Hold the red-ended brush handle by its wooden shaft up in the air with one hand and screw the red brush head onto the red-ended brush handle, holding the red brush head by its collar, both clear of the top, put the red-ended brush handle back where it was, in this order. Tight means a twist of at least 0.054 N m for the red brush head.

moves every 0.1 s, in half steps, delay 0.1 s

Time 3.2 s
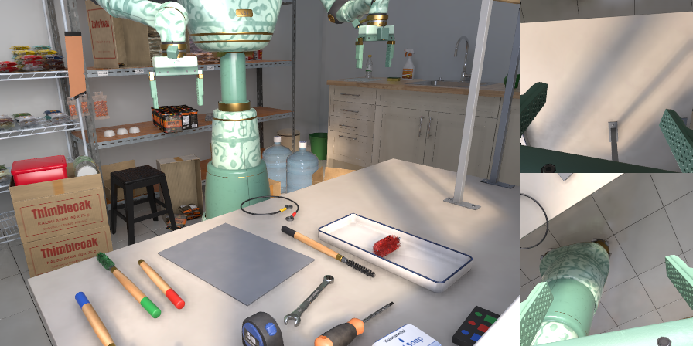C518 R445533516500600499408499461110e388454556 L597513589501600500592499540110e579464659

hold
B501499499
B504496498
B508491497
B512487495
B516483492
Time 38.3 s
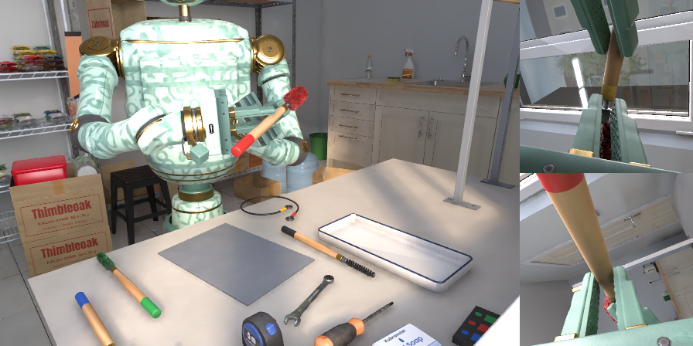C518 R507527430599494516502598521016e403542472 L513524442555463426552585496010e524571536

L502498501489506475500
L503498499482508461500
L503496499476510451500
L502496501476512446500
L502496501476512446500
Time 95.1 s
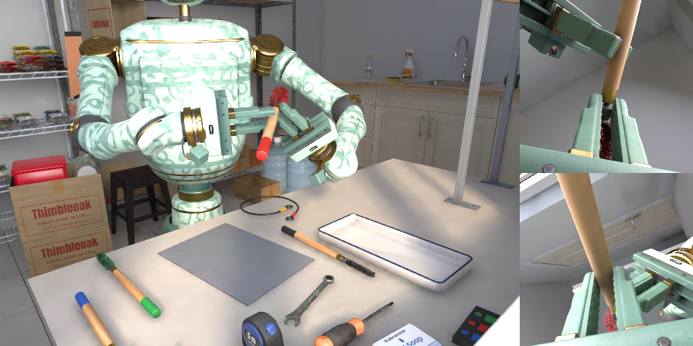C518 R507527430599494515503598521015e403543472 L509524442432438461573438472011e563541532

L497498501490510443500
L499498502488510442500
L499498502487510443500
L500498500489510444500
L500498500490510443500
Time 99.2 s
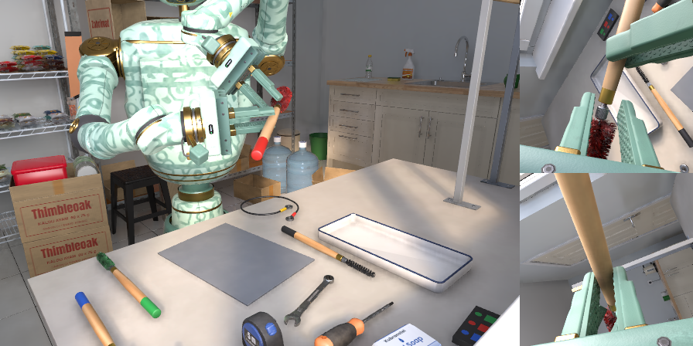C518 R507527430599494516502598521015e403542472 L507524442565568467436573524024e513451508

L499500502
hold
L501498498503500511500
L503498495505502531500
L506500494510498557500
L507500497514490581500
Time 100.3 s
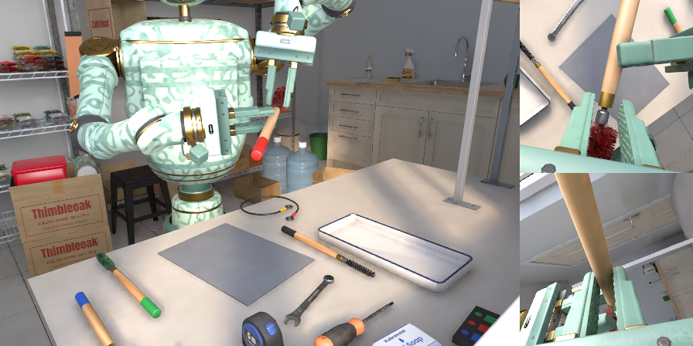C518 R507527430599495516502598521015e402542472 L508523441475596487404477514024e550467513

L504502500518478602500
L503504502518478602500
L502504501519478600500
L499504502519478600500
L499504502518478602500e517614529
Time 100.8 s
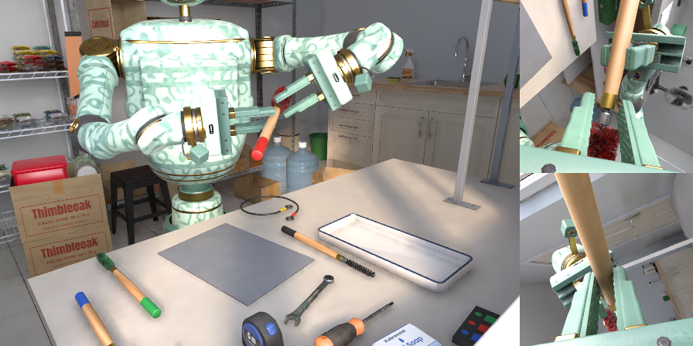C518 R507527430599495516502598521015e402542472 L510524441409541488461409488024e567497519

L501502503518478602500
L499502502519476600500
L496502502521476601500
L496502502520478603500
L496502502518478602500e459612529
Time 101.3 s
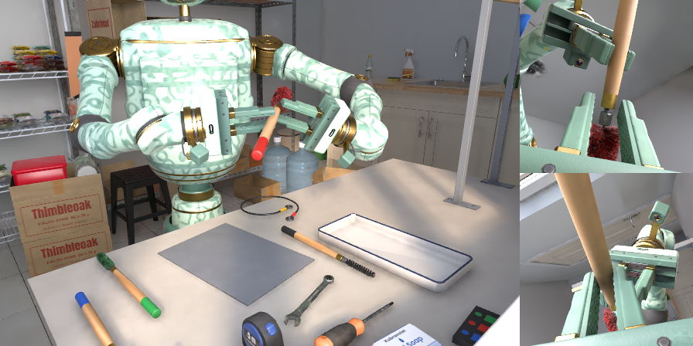C518 R507527430599495516502598521015e403542472 L510525441416457468552419472024e568527527

L496502502519476600500
L496500502521478601500
L496500502520478603500
L496500502520476603500e395594516
L496500502521476601500
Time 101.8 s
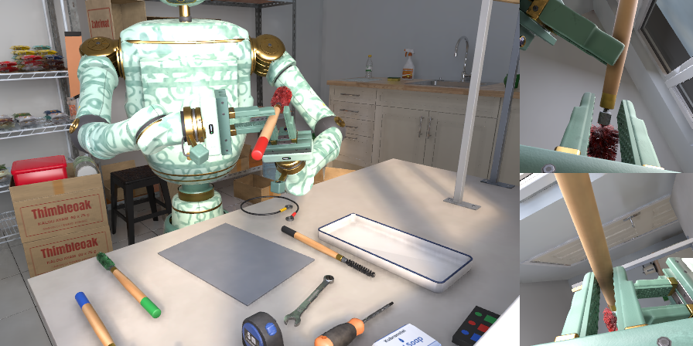C518 R507527430599495516502598521015e403543472 L509525441489417446598499481024e552556534

L496498502521478601500
L495498504521478601500
L497500505518480590500e356532490
L499500506514486569500
L500500504510492546500
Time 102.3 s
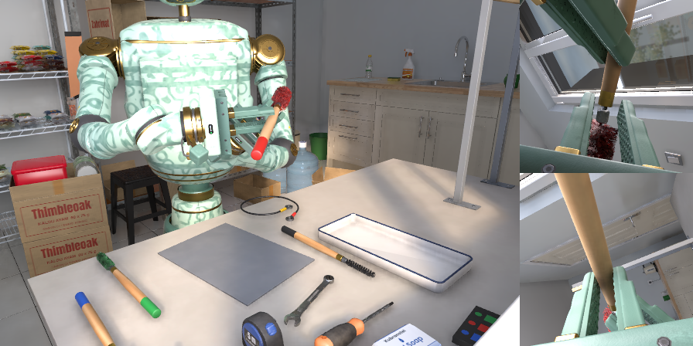C518 R507527430599494516502598521015e403542472 L509525442562451439564576504024e516572534

L499498502504496521500
L497498501
hold
hold
L501496503
L500496504500500500485
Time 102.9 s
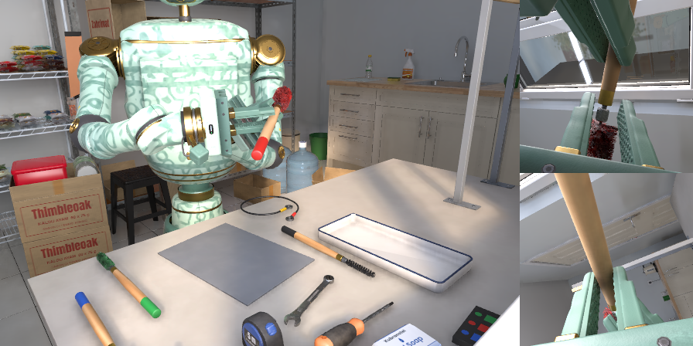C518 R507527430599494516502598521015e403542472 L509525442570462439553585508024e506572533

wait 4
L499498502500500500497
hold
hold
L501498503497502489500
L502498501495506474500
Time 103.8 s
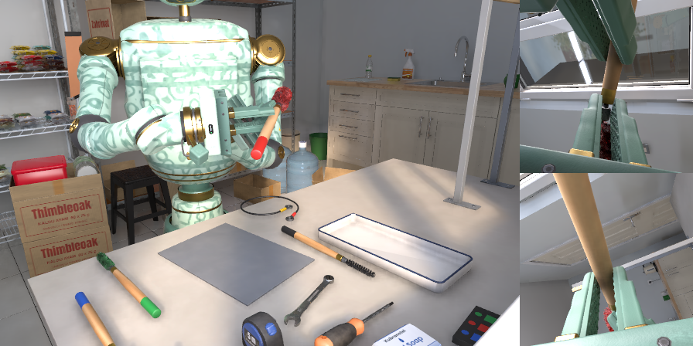C518 R507527430599494516502598521015e403542472 L509524442570462439553585508010e506572533

L502498501491508457500
L502496501487510448500
L502496501487512443500
L502498501488512442500
L502496501488512442500
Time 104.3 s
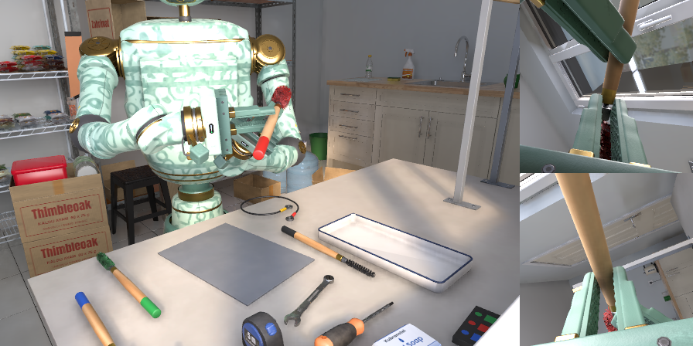C518 R507526430599494515502598521015e403542472 L509524442544434439582558496010e525571535

L502496501488512442500e588458497
L500496500488512442500
L500496500487512443500
L499496502487512443500
L499498502490510443500
